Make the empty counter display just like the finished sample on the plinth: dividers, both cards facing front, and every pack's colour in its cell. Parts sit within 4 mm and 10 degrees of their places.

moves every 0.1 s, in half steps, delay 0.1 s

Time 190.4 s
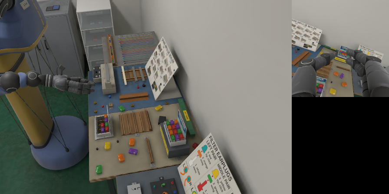C542 R424691488594530515524471407033t500472677i515527678m485527678e242706476

B503470503
B503469503
B503467502
B503465503
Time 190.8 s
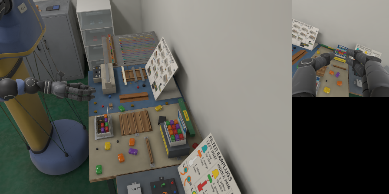C542 R426691476594530516525471408033t500472677i515527678m485527678e244706463

B503463503
B503462503
B504460503
B504459503
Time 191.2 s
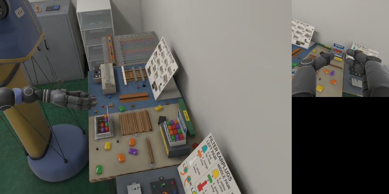C542 R429691461594530516525471408033t500472677i515527678m485527678e247706446

B503458504
B503457504
B504456503
B504455503
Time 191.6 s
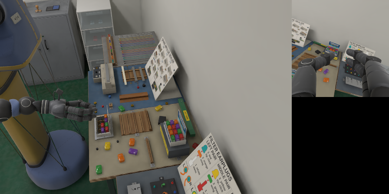C542 R433691444594530517526471408033t500472677i515527678m485527678e251706427

B504455504
B504454504
B504453504
B505453504
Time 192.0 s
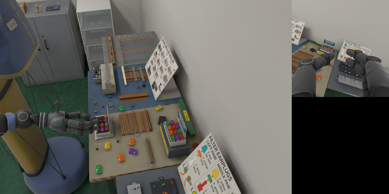C542 R437691425594530519528471408033t500472677i515527678m485527678e255706407

B505453504
B504452504
B504453504
B504453504
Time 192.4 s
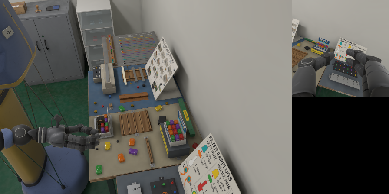C542 R441691409593530520529471409033t500472677i515527678m485527678e259706386

B504453504
B504453504
B504453503
B504454503
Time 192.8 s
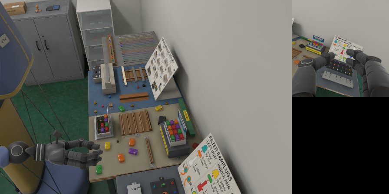C542 R445691390593530521530471409033t500472677i515527678m485527678e264705364

B504455504
B504456504
B504457504
B504458503
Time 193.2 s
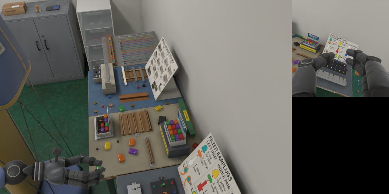C542 R450691369593530522531471409033t500472677i515527678m485527678e269705344

B503459503
B503460503
B504462503
B504464503
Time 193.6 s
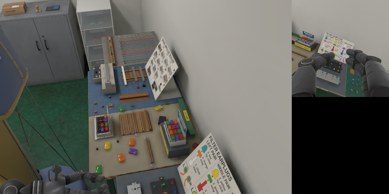C542 R455691353593530523532471410033t500472677i515527678m485527678e274706326

B503465503
B503466503
B503468503
B502470503
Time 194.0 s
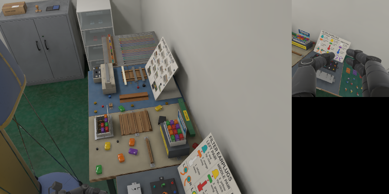C542 R459691339592530524533471410033t500472677i515527678m485527678e278706310

B502472502
B502474502
B502476502
B502478502
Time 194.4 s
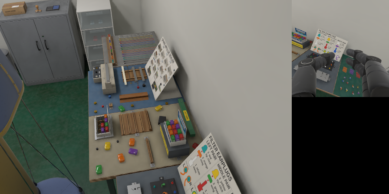C542 R461691330592530524533471410033t500472677i515527678m485527678e281706298

B502480501
B502483501
B501485501
B501487501
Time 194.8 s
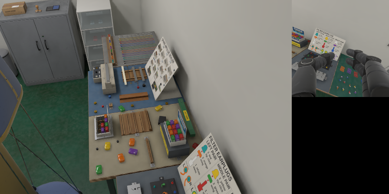C542 R464691321592530525534471410033t500472677i515527678m485527678e284706289

B501490501
B501492501
B500494501
B500497500
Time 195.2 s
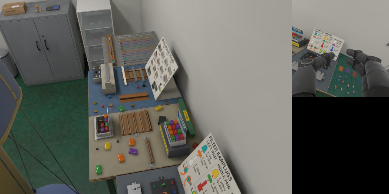C542 R465691317592530525534471411033t500472677i515527678m485527678e285706284

hold
hold
hold
Re501512510
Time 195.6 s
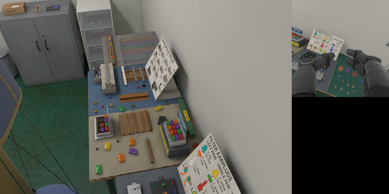C542 R465691317592530525534471411033t500472677i515527678m485527678e285706283

Re507528523
Re513536529
Re514536530
Rt500498500i500502500m500501500e517534530
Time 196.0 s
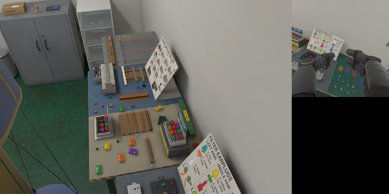C542 R465691317592530525534471410033t500472677i515527678m485527678e287711288

R504496510t500490500i500511500m500510500
R509498519t500489500i500511500m500511500e509496492
R518498540e519496485
R530500568i500504500e541514498
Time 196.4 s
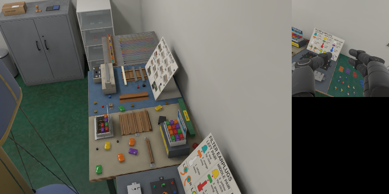C542 R467691319592530525534471410051t500462677i515536678m485536678e290715291

R538498592
R540498609
R540500615
R537498615
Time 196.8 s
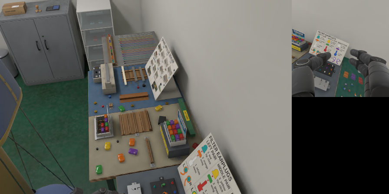C542 R475691340592530524533471410056t500460677i515538678m485538678e303721292

R536500616
R536502616
R534502615
R534502615
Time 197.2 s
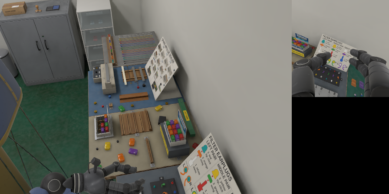C542 R484692365592530524533471410056t500460677i515538678m485539678e321732304

R537506615
R539508614e554558633
R542510614
R542512611
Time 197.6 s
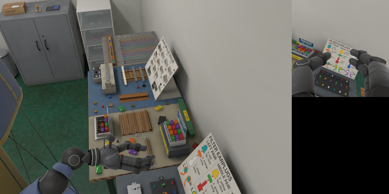C542 R494695389592530525533471410056t500460677i515538678m485539678e336746330

R542514608496500498500
R543516604492498500500
R537514585484498504500
R530510562473498506500
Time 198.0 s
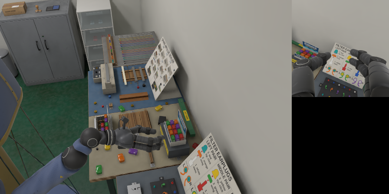C542 R504698413591532525535468412056t500460677i515538678m485539678e343754363

R525508551467498508500e563492510
R519508542467496508500e578486470
R516508532467494508500
R513504526469492507500e598470429
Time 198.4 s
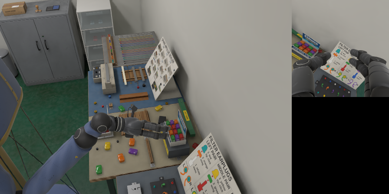C542 R509701422589542520540452421056t500460677i515538678m485539678e357752368

R514502528470492509500e611456429
R514504530466492510500e628442424
R517506533461488511500
R520506536458484514500
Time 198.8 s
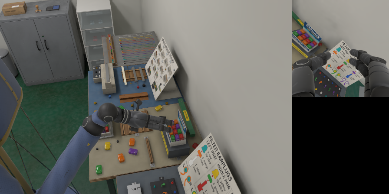C542 R513703429584552513549436441056t500460677i515538678m485539678e382742349

R524504535455478516500
R528506548448468520500
R528510561441458521500
R534512561441452521500
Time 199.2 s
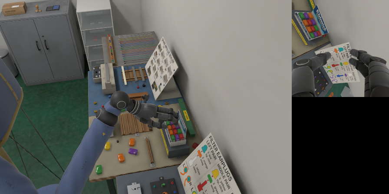C542 R520707437575565507565427479056t500460677i515538678m485539678e406728342

R536518554447446522500
R537520550451440520500
R539522546452438519500
R539522543455434516500
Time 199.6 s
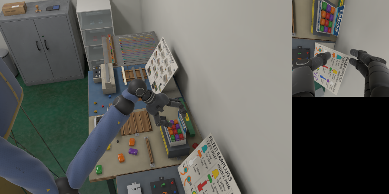C542 R528712449561579506572442538056t500460677i515538678m485539678e408732371

R541522539461430514500
R541524539467428514500
R541524539470426511500
R544524536476424509500
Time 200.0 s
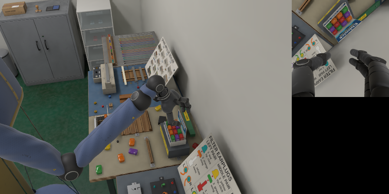C542 R538719457545588511543467584056t500460677i515538678m485539678e408731399

R544526530480424508500
R541524527483426505500
R540526526484428504500
R547532525487434501500
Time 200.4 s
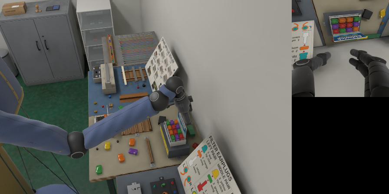C542 R547726464530593520489482598056t500460677i515538678m485539678e412722421

R553540525492442500500
R553554522496456501500
R547566516497474503500
R536574507497488503500
